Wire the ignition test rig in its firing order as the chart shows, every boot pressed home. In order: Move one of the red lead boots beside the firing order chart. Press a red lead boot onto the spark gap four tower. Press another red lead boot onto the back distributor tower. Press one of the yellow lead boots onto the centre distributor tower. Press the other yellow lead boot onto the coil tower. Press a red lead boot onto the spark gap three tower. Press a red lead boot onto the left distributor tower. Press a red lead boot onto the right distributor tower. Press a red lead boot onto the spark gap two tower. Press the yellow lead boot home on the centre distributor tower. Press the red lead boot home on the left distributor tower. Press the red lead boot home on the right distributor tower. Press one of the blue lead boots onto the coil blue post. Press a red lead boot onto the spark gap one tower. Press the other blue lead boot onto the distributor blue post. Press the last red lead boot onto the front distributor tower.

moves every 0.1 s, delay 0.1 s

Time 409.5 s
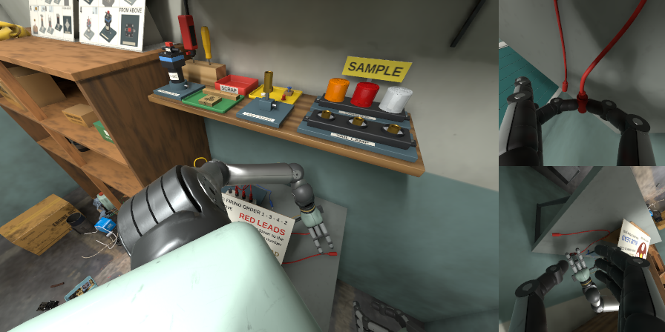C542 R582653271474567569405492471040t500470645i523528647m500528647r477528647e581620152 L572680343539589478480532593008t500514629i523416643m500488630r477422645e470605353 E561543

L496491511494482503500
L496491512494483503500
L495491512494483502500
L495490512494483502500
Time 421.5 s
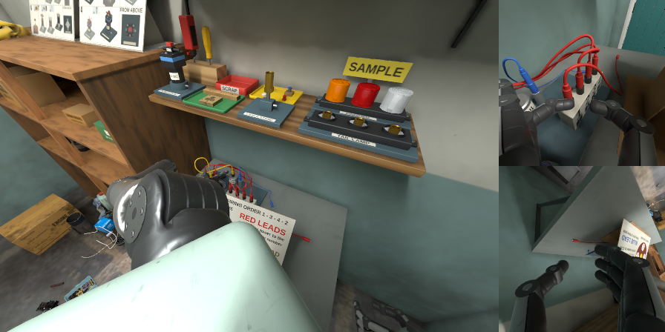C542 R583653271474567569405492471040t500470645i523528647m500528647r477528647e582620152 L471670388593536498493512401020t500520629i523399631m500482630r477398629e417594331 E561543

L499484484507518503500
L503483487509517502500
L508483489510516501500
L512482491511516501500e497480509
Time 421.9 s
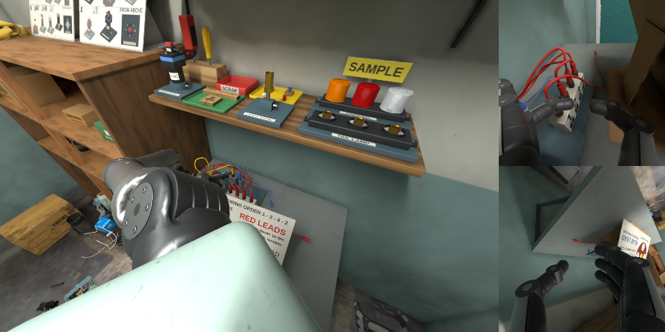C542 R583653271474567569405492471040t500470645i523528647m500528647r477528647e582620152 L471663382589541479468523408020t500520629i523399631m500482630r477398629e415584336 E561543

L516482493511515501500e497482507
L520482495512514501500
L524483496514513500500
L527484497514512499500
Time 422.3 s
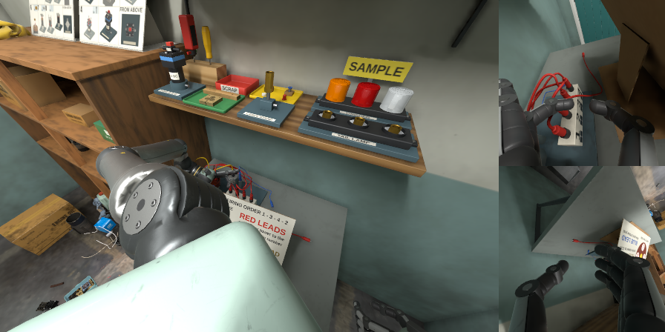C542 R583653271474567569405492471040t500470645i523528647m500528647r477528647e582620152 L479656379582547468449537422020t500520629i523399631m500482630r477398629e414578338 E561543

L530486497515512499500
L533487498516511499500
L535489498516509499500
L538492498517508499500
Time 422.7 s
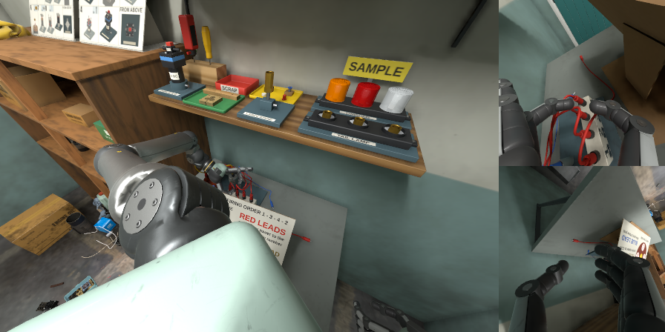C542 R583653271474567569405492471040t500470645i523528647m500528647r477528647e582620152 L492651379577554466438553443020t500520629i523399631m500482630r477398629e414579338 E561543

L540495498517508499500e507516499
L542498498518507499500e510521500
L543501497518506499500
L544506496518505499500
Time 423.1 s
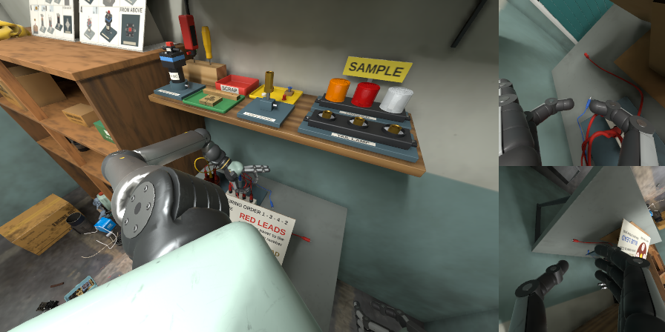C542 R583653271474567569405492471040t500470645i523528647m500528647r477528647e582620152 L510650379574561473433566466020t500520629i523399631m500482630r477398629e417586338 E561543

L544510496518505500500
L543514495518506501500
L540517495518506501500
L536520495517507502500
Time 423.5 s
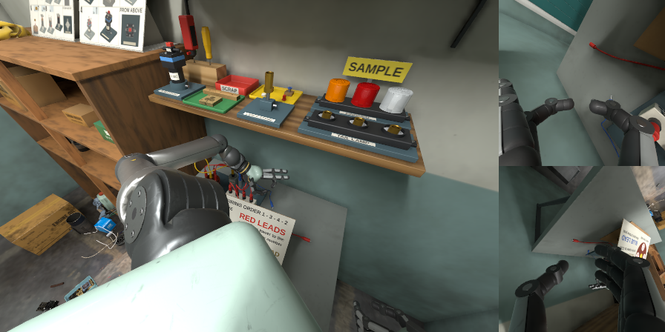C542 R583653271474567569405492471040t500470645i523528647m500528647r477528647e582620152 L529656377572567483431571490020t500520629i523399631m500482630r477398629e423589342 E561543

L531521495517508503500
L525521495516510504500
L520521495515511504500
L515520497514512504500
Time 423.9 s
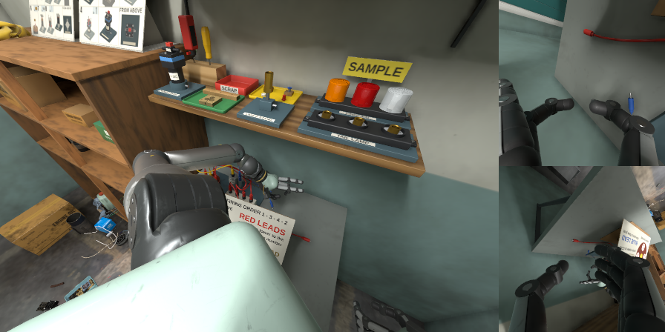C542 R583653271474567569405492471040t500470645i523528647m500528647r477528647e582620152 L542665376567574490428567517020t500520629i523399631m500482630r477398629e432590348 E561543

L512518497513513505500
L509516498512514505500
L507515498511514504500
L505513498511514504500
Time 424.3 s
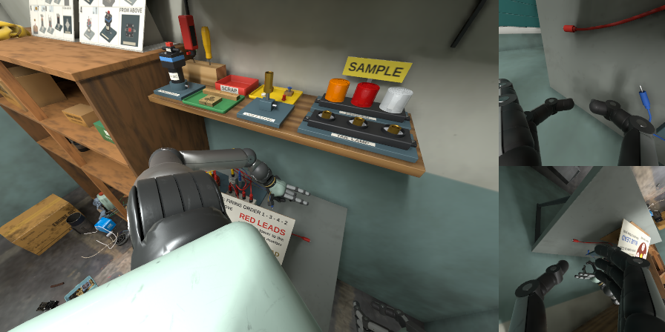C542 R582653271474567569405492471040t500470645i523528647m500528647r477528647e582620152 L547673376560580492430557543020t500520629i523399631m500482630r477398629e440592352 E561543

L503512498511515504500
L502510500510516504500
L501510500509516504500
L500509501509516503500
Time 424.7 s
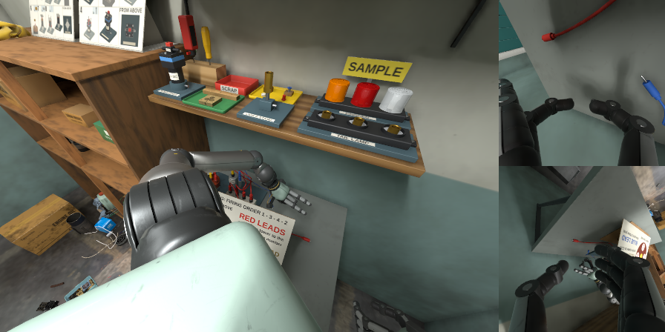C542 R582653271474567569405492471040t500470645i523528647m500528647r477528647e581620152 L549679376553584492440544566020t500520629i523399631m500482630r477398629e446594354 E561543

L498508501508516503500
L497507501508516503500
L497506501508516503500
L497505501508517504500
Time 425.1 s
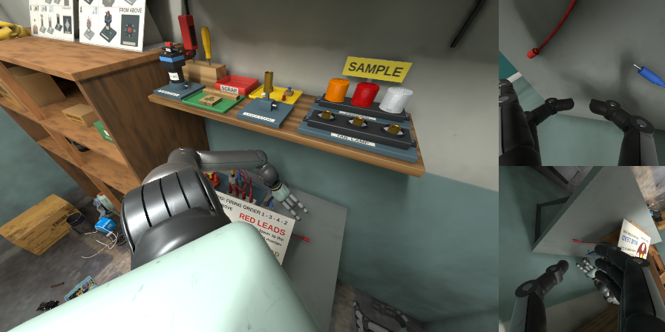C542 R582653271474567569405492471040t500470645i523528647m500528647r477528647e581620152 L548683377547588490456533584020t500520629i523399631m500482630r477398629e450594355 E561543

L496504502508517504500
L495504503507517503500
L494504503506517503500
L494503503506518503500
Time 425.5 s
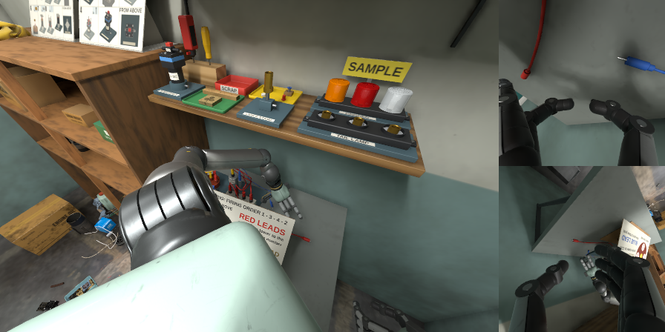C542 R582653271474567569405492471040t500470645i523528647m500528647r477528647e581620152 L546686378540591489478521595020t500520629i523399631m500482630r477398629e455593357 E561543

L494502503506518503500
L493501503506517503500
L492501504505517503500
L492500504505518504500
